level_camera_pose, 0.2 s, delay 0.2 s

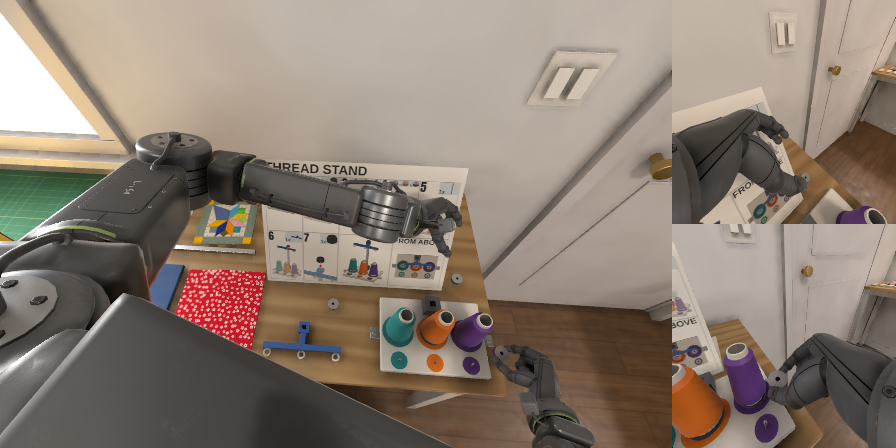R 313 614 119, -36 74 57, 82 -3 57, 11, tips 13 23 104, 12 55 106, 6 37 55, -9 35 49, -18 34 44. L 208 478 295, 58 78 -24, -39 0 -92, 55, tips 12 -5 105, 20 -73 105, 6 -73 105, -8 -34 56, -18 -33 50. Base. Head 23 56. Camera 707, 0 83 56, 100 0 0
R578653280464574557582497557011t500500500i500500500m500500500r500500500l500500500 L552619324558578476461500408055t500500500i500500500m500500500r500500500l500500500 B500500500 E500500

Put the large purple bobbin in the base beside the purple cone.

R570663277468579552585500553000t499505499i501494499m500500502r500500501l501500501 Ll500500499
